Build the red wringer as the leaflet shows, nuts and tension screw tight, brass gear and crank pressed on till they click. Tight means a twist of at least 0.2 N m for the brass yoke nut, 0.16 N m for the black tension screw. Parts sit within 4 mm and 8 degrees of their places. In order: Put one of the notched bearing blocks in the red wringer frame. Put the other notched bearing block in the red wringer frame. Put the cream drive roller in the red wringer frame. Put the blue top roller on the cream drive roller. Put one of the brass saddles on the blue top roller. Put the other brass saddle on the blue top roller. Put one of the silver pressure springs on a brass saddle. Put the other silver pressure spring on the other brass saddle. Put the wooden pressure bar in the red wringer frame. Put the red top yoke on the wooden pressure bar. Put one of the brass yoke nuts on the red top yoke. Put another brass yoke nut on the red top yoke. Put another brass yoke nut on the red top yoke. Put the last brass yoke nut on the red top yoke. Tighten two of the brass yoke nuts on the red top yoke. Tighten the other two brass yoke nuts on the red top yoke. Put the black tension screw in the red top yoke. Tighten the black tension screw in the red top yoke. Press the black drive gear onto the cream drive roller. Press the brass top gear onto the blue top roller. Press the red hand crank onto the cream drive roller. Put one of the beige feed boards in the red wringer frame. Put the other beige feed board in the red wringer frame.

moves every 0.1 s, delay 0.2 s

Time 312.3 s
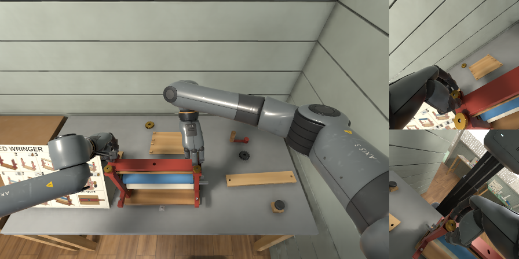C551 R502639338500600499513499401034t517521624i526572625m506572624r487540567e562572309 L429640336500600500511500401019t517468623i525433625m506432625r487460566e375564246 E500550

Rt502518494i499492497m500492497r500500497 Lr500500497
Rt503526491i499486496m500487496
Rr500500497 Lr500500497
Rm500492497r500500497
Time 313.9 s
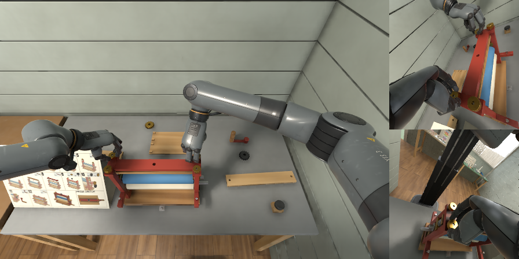C551 R502640337500600500454500411016t516530623i525564624m506562623r487542557e576575305 L428640335500600500425500433015t518467622i525437624m506434625r487458557e374545253 E500550

R499500497500534501500t505522492i499490496m500493497r500501500 L499499499500532501500
R499500498500543501500e537500481 L499499499499541501500
R499500498500548500500 L499500499499547500500t501482493i499508497m500512495r500499499
R500500498500549500500 L500500500499548500500t501479492i499509497m500513494
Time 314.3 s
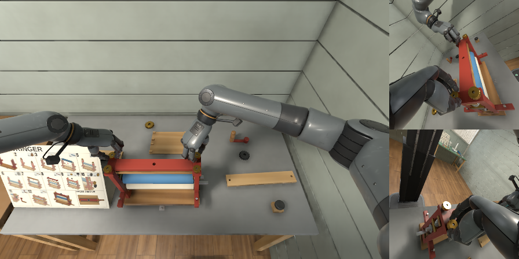C551 R502640337501600500418501443016t516530623i525564624m506562623r486543556e590575299 L428640335499600500403499474015t518467622i525437624m506434625r487458557e376550261 E500550

R500500498501548501500t504524492i499489497 L500500500500547500500i499508498m500513495
R499500497501547501500 L500499499500545501500t502478492e517514531
R498500497501547501500 L501499499500545501500
R498500498501549501500e501538473 L502500500499547501500t502479493i500507498m500512495
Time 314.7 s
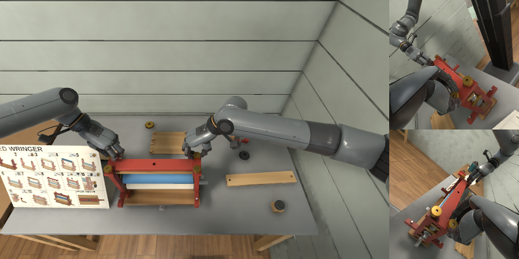C551 R503640337502600500401502513016t517531623i525565624m506562623r486543556e602576290 L427640336501600500410501544015t517468623i525438624m506435624r486457556e383559274 E500550

R498500498501550501500 L502500499499549501500t501481493i500506498m500511495
R498500499501551501500 L502500499500549501500t501482494i500505498m500509496
R498500499501551500500 L502500499500546501500t500482494i500504498e515502517
R498500500501551500500t505523492i499490497m500494498 L503500499500537501500t500482494i500503499m500508497
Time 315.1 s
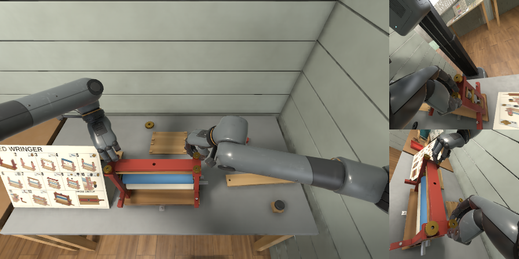C551 R503640337501600499428502570016t516530623i525564624m506562623r486543556e601588281 L427640336501600500453501588015t518469623i525439624m506436624r486457556e389562283 E500550

R498500501502551500500 L503500498500526501500t500480493i500504499
R498500501502552499500e450526501 L502500498500513501500t500478492i500506498m500509496
R498500502501548499500
R499499502501538499500 Lt499479493
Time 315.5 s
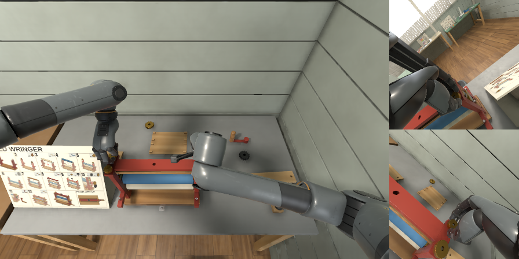C551 R502641337499600499497501600016t516530623i525564624m506562623r486543556e586605277 L427640337500600500507500600016t519470623i525438624m506437624r486457556e394563289 E500550

R499499502501527499500t505522492i499491497m500495498
R500500502501514500500
hold
Rt506522492
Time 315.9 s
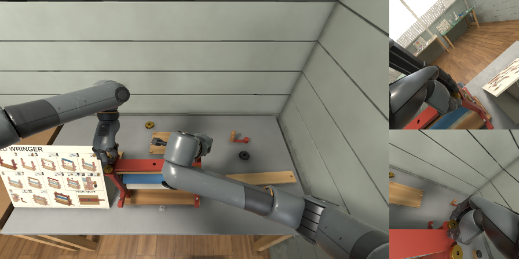C551 R502641337500600499553501585016t516530623i525564624m506562623r486543556e569611277 L427640337500600500510500600016t518470623i525438624m506437624r486457556e395563289 E500550

Ri499490497m500494497
R500499502500500500500t504515495i499494498m500496498 Lt499486496i500503499m500506498
Rt501504499i500498500m500499500 Lt500497500i500501500m500501500
Rt499499500i500501500m500501500 L502499497t500501500i500499500m500499500
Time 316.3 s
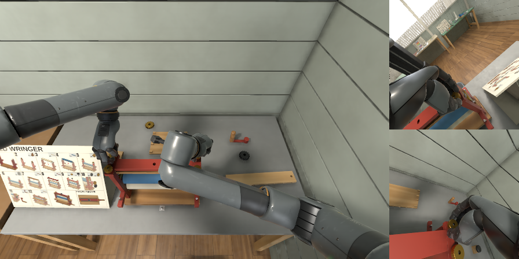C551 R502641337500600500556500583016t516530623i525564624m506562623r486543556e568611277 L427640337500600500510500600016t518470623i525439624m506437624r486457556e394563289 E500550

Rt500499500i500502500m500502500 Lt500501500i500498500m500498500
R500499502t500499500i500502500m500502500 L501500499500500500500t499500499i500498500m500497500
Rt501499500i500503500m500503500 Lt499500499i500497500m500497500
Rt501494500i501507501m500507501r500499502 Lt499505499i501493500m500493500r500501503
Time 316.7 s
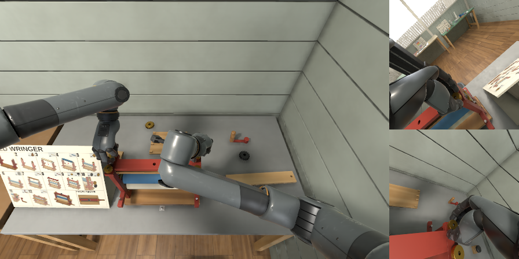C551 R502640338500600500556501583021t515527623i525566624m506564623r486543556e568611277 L427640337500600500510500599021t519474624i525437624m506435624r486457556e394563289 E500550

R500500500t502493500i501505500m500507501r500499505 Lt498506500i501493501r500502506
Rr500499505 Lt497506500i501494501r500503507
Rt501498500i500501500r500499505 Lt498502501m500496501r500502507
R500499499m500501500r500499505 Lt499500500i500498500m500496501r500501505
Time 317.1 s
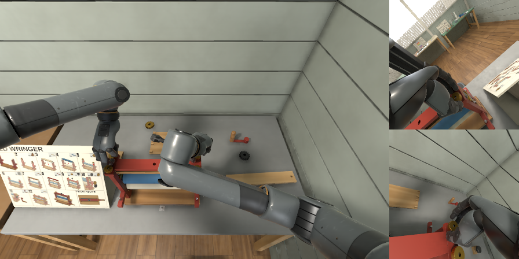C551 R502640338500600500556500583031t516523623i526571625m506570624r487542558e567611277 L427640337500600499510501599030t518477623i526431624m506431624r487458559e394563289 E500550

R500497499t500501500m500501500r500499504 L500498499
R500496500500497500500r500499503 L500497499500497500500m500496501
R500497500500487500500r500499502e515495504 L499497500500488500500m500498500r500500501
R500499499500475500500 L499499500500476500500m500501500
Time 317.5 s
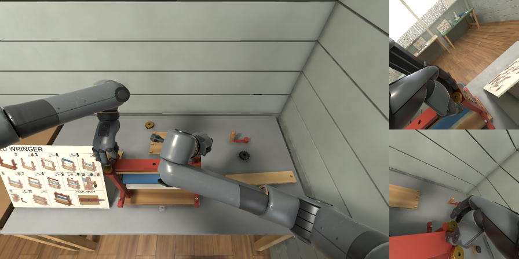C551 R502640338500600500556500583035t517520623i526572625m506572624r487541565e567611277 L427639336500600499510501599035t517479624i526428625m506427625r487460566e394563289 E500550

R501500499500463500500 L500500499501464500500
R501500499500454500500e548480500 L500500498500455500500e485495483
R500500499500450501500 L500499498500451499500
R500499498499449501500 L499499499501451499500
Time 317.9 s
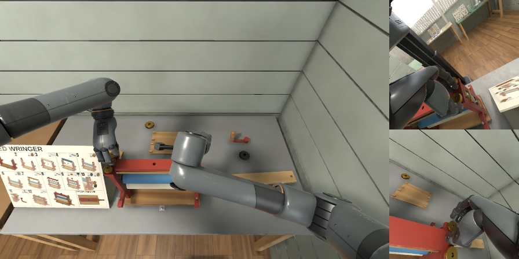C551 R502639338500600500523500597035t517521623i526572625m506572624r487540567e578608278 L427639336499600500476500597036t517479623i526428625m506427625r487460567e391563286 E500550

R500499498499449501500 L499500499500451499500
R500499500500449501500e531460512 L500499499500451499500e480483469
R501499500500449501500 L500499499501451499500
R502499501499450501500 L500499499501452499500
